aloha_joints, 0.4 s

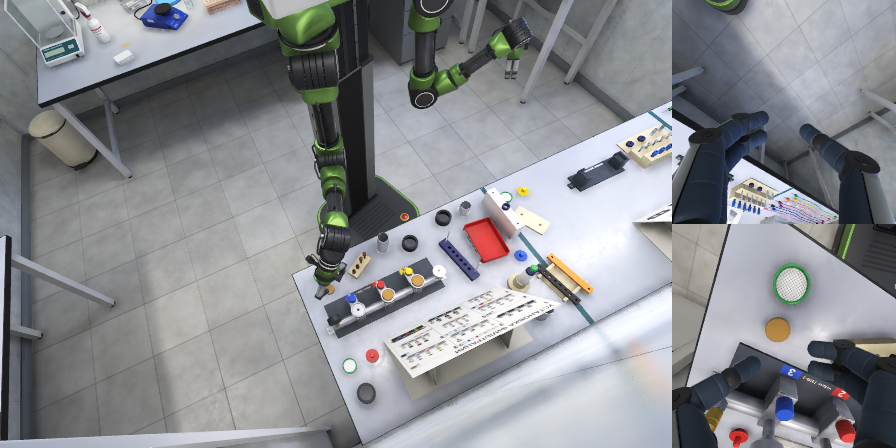R joints 37 -5 111 -23 -74 -143, 373 -496 57, 0 0 -100, -28 96 0, 45, tips 0 -32 129, 12 31 130, -12 31 131. L joints 51 -4 135 -40 -99 -125, 252 552 207, 9 18 -98, -51 86 11, 34, tips 0 26 145, 12 -25 146, -12 -25 146. Torso joints 658. Base. Camera 771 -664 1218, -42 25 -87, 66 75 -10
[0.891, -0.067, 2.349, -0.693, -1.731, -2.188, 0.27, 0.000, 0.026, 0.145, 0.012, -0.025, 0.146, -0.012, -0.025, 0.146, 0.652, -0.090, 1.940, -0.408, -1.283, -2.503, 0.36, 0.000, -0.032, 0.129, 0.012, 0.031, 0.130, -0.012, 0.031, 0.131, 0.658, 0.000, 0.000, 0.000]

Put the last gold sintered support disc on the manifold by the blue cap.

[0.891, -0.067, 2.349, -0.693, -1.731, -2.188, 0.27, 0.000, 0.026, 0.145, 0.012, -0.026, 0.146, -0.012, -0.025, 0.146, 0.687, -0.100, 1.885, -0.426, -1.224, -2.456, 0.36, 0.000, -0.032, 0.129, 0.012, 0.031, 0.130, -0.012, 0.031, 0.131, 0.658, 0.000, 0.000, 0.000]
